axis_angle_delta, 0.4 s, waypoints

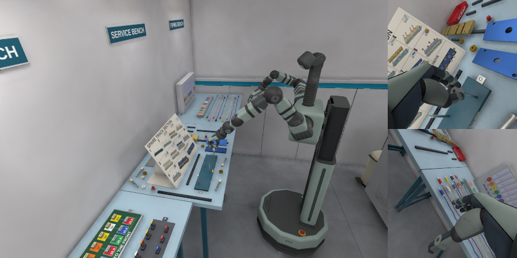R 437 -374 149, 0 -1 -100, 90 43 -1, 81, tips 13 -10 103, 18 89 104, 3 90 105, -11 90 102. L 546 340 95, 1 0 -100, -100 8 -1, 9, tips 13 -28 105, 20 -48 105, 5 -51 105, -9 -36 47. Base. Camera 148 1378 842, 40 -78 -48, -90 -43 -6

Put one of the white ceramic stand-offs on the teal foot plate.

right position: 0.0 0.0 0.0; rotation: 0.47 -0.10 -0.88 0.2
left position: -0.1 0.1 -1.6; rotation: 0.67 0.74 0.05 0.4; gripper: 0.0; thumb: -0.1 -1.0 -0.3; index: -0.1 0.4 -0.2; middle: 0.0 0.5 -0.2; ring: 0.0 0.0 0.1
